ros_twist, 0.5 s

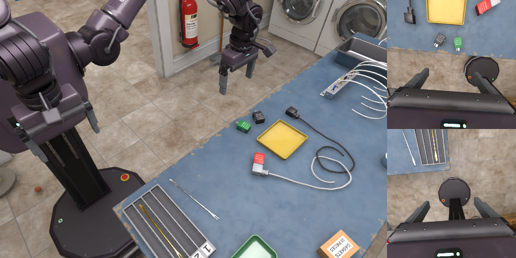R 307 22 214, 0 0 -100, 0 -100 0, 110. L 361 515 147, 0 0 -100, 0 -100 0, 110. Camera 757 0 642, -51 43 -75, 66 75 -2

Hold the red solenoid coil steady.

right_twist: {linear: {x: -0.001, y: -0.001, z: -0.084}, angular: {x: 0.00, y: 0.00, z: 0.00}}
right_gripper: {position: 0.110}
left_twist: {linear: {x: 0.001, y: -0.001, z: -0.083}, angular: {x: 0.00, y: 0.00, z: 0.00}}
left_gripper: {position: 0.110}
